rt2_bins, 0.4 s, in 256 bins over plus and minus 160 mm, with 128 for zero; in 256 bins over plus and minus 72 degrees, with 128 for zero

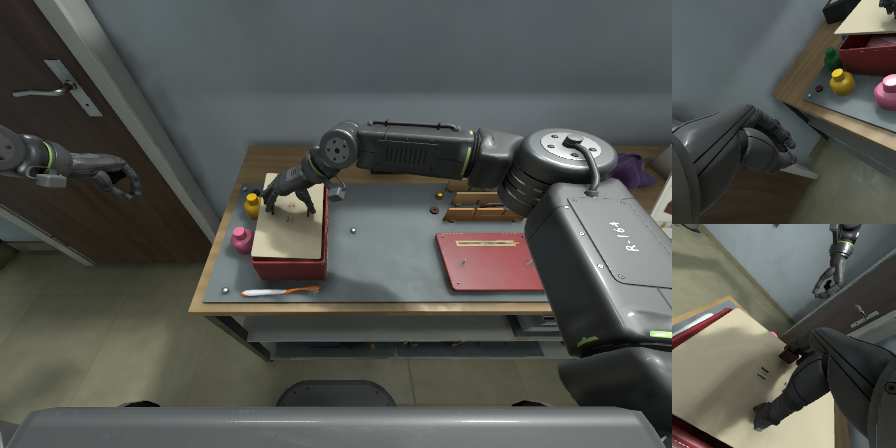R 491 104 902, 6 11 -99, 0 99 11, 81, tips 12 -11 103, 17 89 104, 3 86 105, -10 80 102, -23 79 90. L 496 438 944, 0 0 -100, -94 34 0, 3, tips 12 -32 105, 20 -47 105, 6 -47 105, -8 -33 56, -18 -33 50. Base. Head 0 52. Camera 129 2 1311, 61 0 -79, 0 -100 0

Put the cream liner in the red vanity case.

0 126 129 115 123 128 128 33 128 128 128 128 128 128 128 128 128 128 128 128 128 128 128 128 128 128 128 128 128 245 128 128 128 128 128 128 128 128 128 128 128 128 128 128 128 128 128 128 128 128
